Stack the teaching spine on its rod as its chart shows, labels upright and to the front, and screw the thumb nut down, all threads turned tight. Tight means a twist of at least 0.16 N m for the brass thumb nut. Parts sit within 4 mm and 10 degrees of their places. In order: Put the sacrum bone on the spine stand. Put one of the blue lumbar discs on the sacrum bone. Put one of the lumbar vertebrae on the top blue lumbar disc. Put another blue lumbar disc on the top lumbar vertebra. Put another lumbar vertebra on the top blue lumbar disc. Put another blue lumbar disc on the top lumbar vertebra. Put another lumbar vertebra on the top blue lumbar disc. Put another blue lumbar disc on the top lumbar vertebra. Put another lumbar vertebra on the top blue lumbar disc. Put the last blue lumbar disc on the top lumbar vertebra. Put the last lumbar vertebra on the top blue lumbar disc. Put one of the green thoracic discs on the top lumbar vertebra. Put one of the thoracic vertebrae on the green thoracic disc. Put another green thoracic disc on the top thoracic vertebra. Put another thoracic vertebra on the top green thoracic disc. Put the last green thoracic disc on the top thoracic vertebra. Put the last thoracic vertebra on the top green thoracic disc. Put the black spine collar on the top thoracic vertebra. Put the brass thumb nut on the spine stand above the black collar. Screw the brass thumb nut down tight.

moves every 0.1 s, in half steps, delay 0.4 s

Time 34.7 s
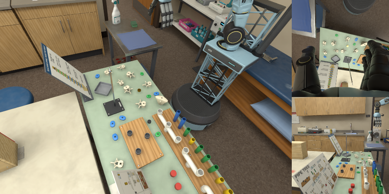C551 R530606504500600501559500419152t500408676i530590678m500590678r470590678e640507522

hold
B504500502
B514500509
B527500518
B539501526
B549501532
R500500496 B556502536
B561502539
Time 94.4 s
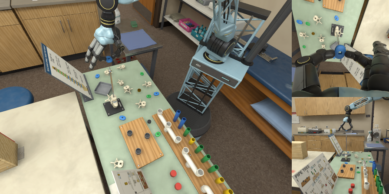C551 R461624409491599495418490444026t500473658i530604672m500522660r470600674e577525431

R500524500e498504489
R502522499e497504495
R501524502e495506496
R499530503
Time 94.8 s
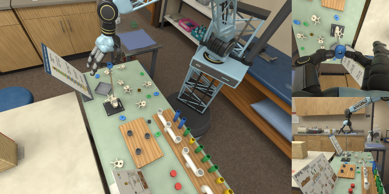C551 R461633409491599495418490444026t500473658i530604672m500522660r470600674e575527430

R500530500
R500530500501500502500
R502532499514500510500
R505536497527500521500
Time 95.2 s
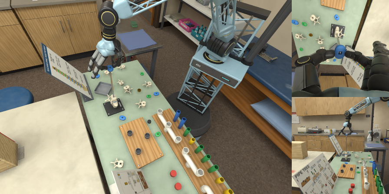C551 R461638409491599495418490444026t500473658i530604672m500522660r470600674e573529428

R506536491534500523500m500494497
R506536494537500524500
R504536495537500524500
R506536494537500524500
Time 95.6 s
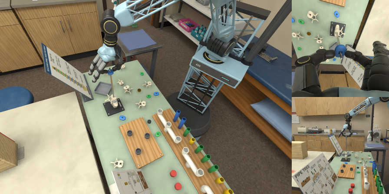C551 R461646409482598507419489443026t500474657i530604672m500523661r470600674e576530422

R506538494537500524500
R504546495534500523500
R504572495522498517500m500493497
R503598498
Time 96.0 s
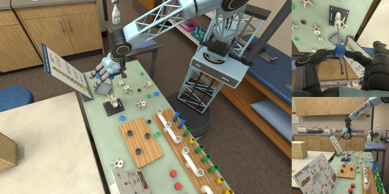C551 R461654409466589532420491441026t500474657i530604672m500523660r470600674e584537404

R500612500m500494497
R501614502e474570459
R501606502
R503596501500500500500
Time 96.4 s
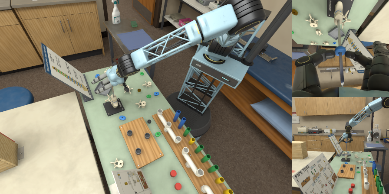C551 R461668409459581542421491439026t500473658i530604672m500523660r470600674e587551387

R503570501
R503546501
R503526501
R501518502
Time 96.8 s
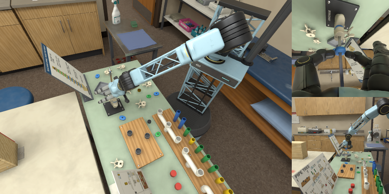C551 R461692409459580543421492439026t500474658i530604672m500523660r470600674e582566379

R503512501
R503508501
R502506499
hold
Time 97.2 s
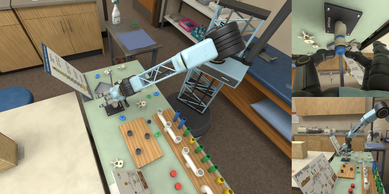C551 R461698409458580543421491439026t500474657i530604672m500523660r470600674e580570377

hold
hold
Rt500501500m500497499
R503502501t500499500m500500501
Rm500501500
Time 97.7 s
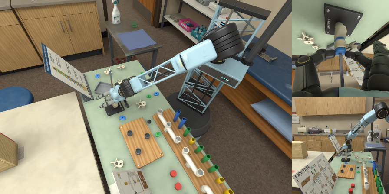C551 R461698409458580543421491439026t500474657i530604672m500523660r470600674e579571377

R502502499m500501500
Rt500498500m500501500
Rt500498500m500502500
Rt500495500i500501499m500506500r500502499
Rt500492501i500511493m500511500r500513493
Rt500492501i500513491m500511500r500518489
Ri500513490m500506500r500516489
Rt500497500m500501500r500511491
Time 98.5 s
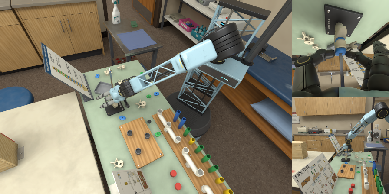C551 R461698409458580543421491439031t500471657i530604672m500526660r470600674e580571377

Ri500507495r500508493
R502498499i500506495r500506495
R503496498i500506495r500504497
R506490494i500507494
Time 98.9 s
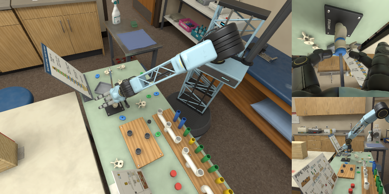C551 R461699408458580543421491439048t500464658i530614666m500536660r470617664e580571377

R510484489
R519474481
R527466476t500498502m500501502
R547472489497500499500t500495507m500505507
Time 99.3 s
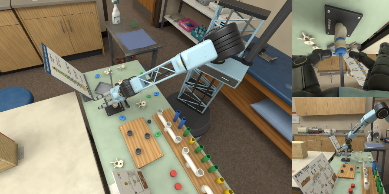C551 R462698408458580543421491439047t500464658i530620661m500535660r470624657e580570377

R568484506493500497500t500494509m500506509
R587490525489498493500
R598492535486498490500t500497505
R601496547483498487500e521414563
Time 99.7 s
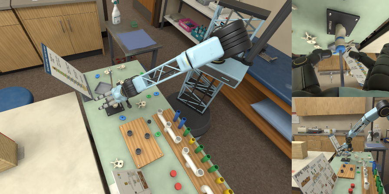C551 R469692404458581542421491439051t500462660i530624657m500536662r470624657e587564377

R601502554480496487500t500497502e507410581
R595508568480498487500t500500499e486414597
R588514579481498488500t500501498
R574522586485498491500
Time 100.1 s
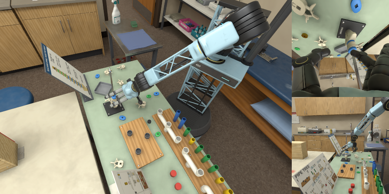C551 R486690410462586534422489439060t500457668i530624657m500541669r470624657e595547386

R556528592490498492500
R537536595496500493500
R509542596
R487546591501498497500
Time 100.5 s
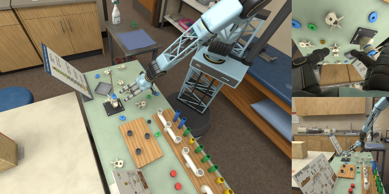C551 R507693424467592520423486438061t500456668i530624657m500541669r470624657e591532406

R458546576
R435542558
R419538537499498498500
R411532521495498496500
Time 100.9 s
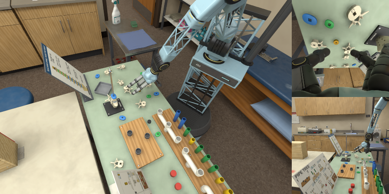C551 R513702445470594518423487438060t500457667i530624657m500541669r470624657e575532419

R413524508493498497500
R421516498492498498500
R434512490492498498500
R444508490
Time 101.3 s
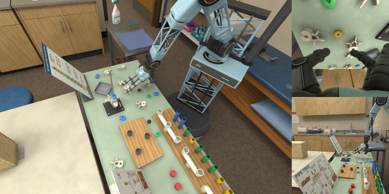C551 R495711456472595516424488436060t500457667i530624657m500541669r470624657e558540430

R461504491
R484502494
hold
hold
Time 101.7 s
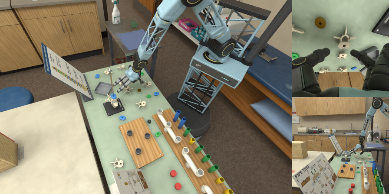C551 R480715455474596512424487436060t500457667i530624657m500541669r470624657e548545439

hold
hold
R499498498
hold
